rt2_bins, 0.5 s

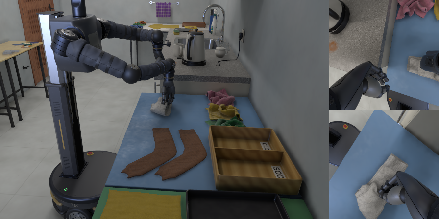R 499 10 36, -3 -74 -67, 3 67 -74, 0, tips 14 42 125, 23 51 126, 4 52 126, -13 47 122, -27 49 110. L 415 204 155, -37 -44 -82, -52 -63 58, 6, tips 15 -37 125, 21 -57 125, 4 -58 125, -13 -58 121, -28 -60 109. Base. Camera 697 -1381 670, -12 89 -43, 99 15 2

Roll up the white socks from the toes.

0 129 118 128 127 128 130 254 128 128 128 128 128 128 128 128 128 128 128 128 128 128 128 128 128 128 128 128 128 238 128 128 128 128 128 128 128 128 128 128 128 128 128 128 128 128 128 128
